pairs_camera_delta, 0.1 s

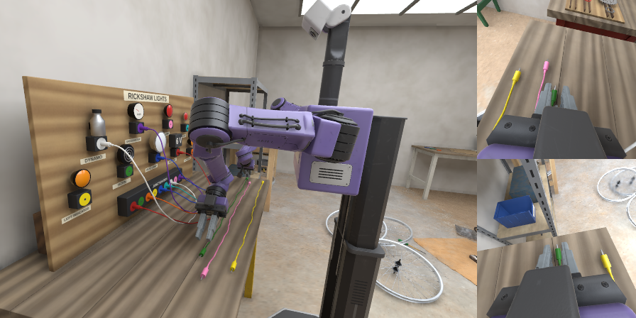R 55 75 1391, 12 47 88, 97 11 -20, 22. L -102 227 680, -19 78 -59, -98 -10 18, 22. Base. Camera 435, 6 -97 -22

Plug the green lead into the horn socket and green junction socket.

R: position x=-3 y=+26 z=+7 rotation rx=+0.0 ry=-0.1 rz=+0.0 | L: position x=-2 y=+26 z=+7 rotation rx=+0.0 ry=-0.1 rz=+0.0 | base forward=+0 left=+0 turn_left=+0.0
